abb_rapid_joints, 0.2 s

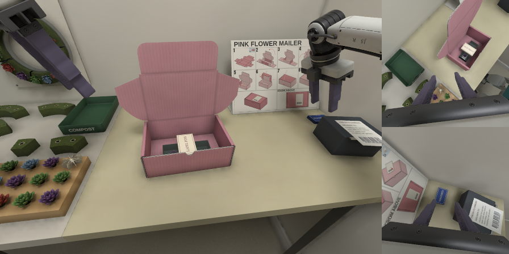R joints 117 41 -126 49 -91 93 -93, 566 -562 90, -3 -46 -89, -100 -5 5, 59. L joints 122 39 -85 85 -68 96 7, 501 160 234, 24 -24 -94, -71 -70 0, 60. Torso joints 240. Base. Head -10 37. Camera 155 -15 363, 79 -14 -60, -17 -98 0
T_ROB_R: MoveAbsJ [117.3,41.1,-126.0,48.9,-91.2,93.1,-92.8], vmax, fine, tool0;
T_ROB_R: g_MoveTo 59.3;
T_ROB_L: MoveAbsJ [121.8,39.4,-85.1,85.2,-68.0,96.3,6.7], vmax, fine, tool0;
T_ROB_L: g_MoveTo 59.5;
Set_torso [239.5];
Set_base [0.0,0.0,0.0];
Set_head [-10.0,37.1];

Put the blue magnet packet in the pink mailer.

T_ROB_R: MoveAbsJ [110.4,38.9,-122.7,39.0,-95.3,90.0,-91.4], vmax, fine, tool0;
T_ROB_L: MoveAbsJ [121.8,39.4,-85.1,85.1,-67.9,96.4,6.7], vmax, fine, tool0;
Set_base [0.0,0.1,0.0];
Set_head [-9.8,37.1];
